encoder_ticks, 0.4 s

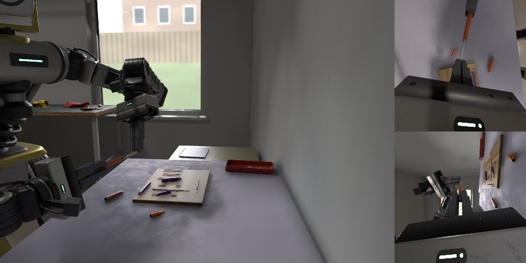R joints -1 29 -8 101 -57 64 -8, 393 -109 140, 22 97 10, 20 5 -98, 8. L joints 65 30 -66 114 -112 84 -31, 416 12 162, 19 -37 -91, -92 25 -29, 2. Torso joints 363. Base. Camera 780 -617 334, -31 93 -19, 95 31 0
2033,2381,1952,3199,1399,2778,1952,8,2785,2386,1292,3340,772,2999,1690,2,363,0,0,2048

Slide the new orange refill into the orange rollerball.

2033,2381,1952,3199,1399,2778,1952,0,2789,2343,1276,3328,751,3003,1719,0,363,0,0,2048
